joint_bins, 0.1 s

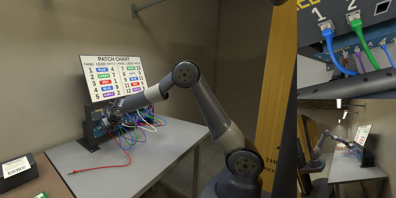R joints -21 39 73 -31 31 44, 685 180 946, 69 -2 -73, -2 -100 0, 10. Torso joints 404. Base. Camera -25 585 1298, 66 -71 -22, -74 -68 -3

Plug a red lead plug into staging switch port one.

128 129 127 128 128 127 1 128 128 128 128
